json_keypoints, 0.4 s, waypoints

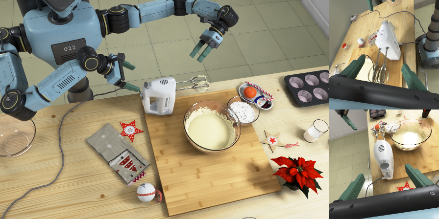R 348 198 275, 13 75 -65, 98 -17 -1, 100. L 325 487 277, 31 -74 -60, -80 13 -59, 90. Camera 1077 -53 1213, -49 27 -83, 38 92 8
{"right": {"points": [333.1, 108.2, 352.7, 289.2, 208.8, 275.4, 407.6, 187.8, 274.4]}, "left": {"points": [287.1, 575.5, 348.4, 280.7, 494.0, 244.7, 368.6, 479.5, 309.1]}}

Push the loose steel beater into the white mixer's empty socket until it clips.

{"done": true}
